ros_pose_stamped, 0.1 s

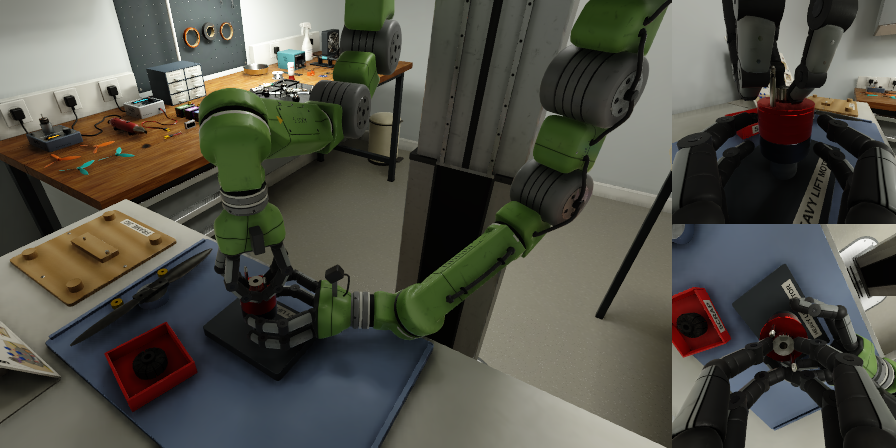R 479 -135 132, 0 0 -100, -85 53 0, 18, tips 19 -17 146, 18 17 146, -18 6 143, -18 -5 143. L 469 -148 75, 51 -86 0, -86 -51 0, 72, tips 19 44 146, 18 -44 146, -18 -43 147, -18 44 146. Base. Camera 784 212 549, -69 -46 -56, -56 83 0
right_pose: {position: {x: 0.4794, y: -0.1354, z: 0.1320}, orientation: {x: 0.485, y: -0.875, z: 0.000, w: 0.002}}
right_gripper: {position: 0.0183}
right_thumb: {thumb_x: 0.0186, thumb_y: -0.0172, thumb_z: 0.1462}
right_index: {index_x: 0.0184, index_y: 0.0171, index_z: 0.1462}
right_middle: {middle_x: -0.0184, middle_y: 0.0057, middle_z: 0.1426}
right_ring: {ring_x: -0.0184, ring_y: -0.0054, ring_z: 0.1425}
left_pose: {position: {x: 0.4690, y: -0.1483, z: 0.0751}, orientation: {x: 0.617, y: -0.348, z: 0.614, w: 0.350}}
left_gripper: {position: 0.0720}
left_thumb: {thumb_x: 0.0189, thumb_y: 0.0443, thumb_z: 0.1461}
left_index: {index_x: 0.0184, index_y: -0.0438, index_z: 0.1465}
left_middle: {middle_x: -0.0184, middle_y: -0.0434, middle_z: 0.1467}
left_ring: {ring_x: -0.0184, ring_y: 0.0442, ring_z: 0.1464}
base: {forward: 0.0000, left: 0.0000, turn_left: 0.000}

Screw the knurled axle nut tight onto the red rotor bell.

right_pose: {position: {x: 0.4849, y: -0.1421, z: 0.1323}, orientation: {x: 0.242, y: -0.970, z: 0.000, w: 0.002}}
right_gripper: {position: 0.0036}
right_thumb: {thumb_x: 0.0187, thumb_y: -0.0006, thumb_z: 0.1393}
right_index: {index_x: 0.0184, index_y: -0.0064, index_z: 0.1362}
right_middle: {middle_x: -0.0184, middle_y: -0.0055, middle_z: 0.1363}
right_ring: {ring_x: -0.0184, ring_y: 0.0069, ring_z: 0.1362}
left_pose: {position: {x: 0.4686, y: -0.1483, z: 0.0752}, orientation: {x: 0.616, y: -0.348, z: 0.614, w: 0.350}}
left_gripper: {position: 0.0727}
left_thumb: {thumb_x: 0.0189, thumb_y: 0.0442, thumb_z: 0.1461}
left_index: {index_x: 0.0184, index_y: -0.0450, index_z: 0.1464}
left_middle: {middle_x: -0.0184, middle_y: -0.0438, middle_z: 0.1467}
left_ring: {ring_x: -0.0184, ring_y: 0.0446, ring_z: 0.1464}
